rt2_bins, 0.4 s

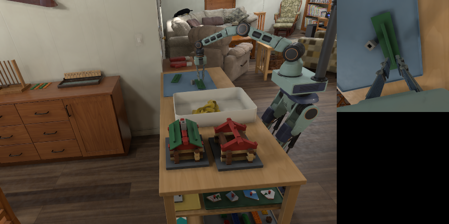R 570 -385 84, -1 3 -100, -100 0 1, 21. Base. Camera 848 1384 764, 2 -87 -49, -100 3 -9

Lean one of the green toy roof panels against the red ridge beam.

0 129 101 113 125 128 128 216 128 128 128
